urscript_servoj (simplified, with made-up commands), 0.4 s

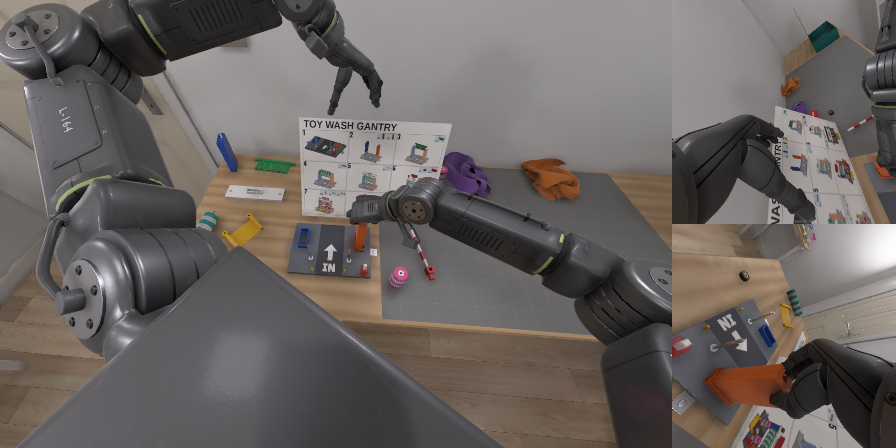R joints 77 7 -97 91 83 -39 -47, 421 181 136, 36 21 -91, -52 86 0, 15, tips 12 24 104, 19 52 105, 4 52 104, -9 36 47, -18 35 43. L joints 129 70 -113 108 105 -62 2, 500 278 374, 0 0 -100, -82 57 0, 81, tips 13 10 103, 18 -89 104, 3 -90 105, -11 -90 102, -24 -88 86. Torso joints 745. Base. Head 36 56. Camera 109 42 623, 45 32 -83, 58 -81 0
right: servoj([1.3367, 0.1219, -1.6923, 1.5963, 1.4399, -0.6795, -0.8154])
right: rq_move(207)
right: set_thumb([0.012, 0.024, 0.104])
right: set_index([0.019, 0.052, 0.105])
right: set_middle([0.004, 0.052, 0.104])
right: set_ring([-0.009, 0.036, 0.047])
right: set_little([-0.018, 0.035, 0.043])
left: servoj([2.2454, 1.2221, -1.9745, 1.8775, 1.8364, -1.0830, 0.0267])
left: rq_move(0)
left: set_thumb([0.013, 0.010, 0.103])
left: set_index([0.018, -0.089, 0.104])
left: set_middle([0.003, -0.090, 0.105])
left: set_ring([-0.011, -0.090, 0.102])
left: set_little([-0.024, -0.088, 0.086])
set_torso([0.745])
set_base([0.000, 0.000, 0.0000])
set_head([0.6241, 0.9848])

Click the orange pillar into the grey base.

right: servoj([1.3027, 0.1086, -1.7090, 1.5539, 1.4400, -0.6660, -0.8507])
right: rq_move(254)
right: set_thumb([0.021, 0.069, 0.074])
right: set_index([0.016, 0.027, 0.092])
right: set_middle([0.004, 0.030, 0.092])
right: set_ring([-0.009, 0.035, 0.047])
left: servoj([2.2418, 1.2173, -1.9743, 1.8644, 1.8430, -1.0833, 0.0172])
set_torso([0.744])
set_base([0.000, 0.000, 0.0004])
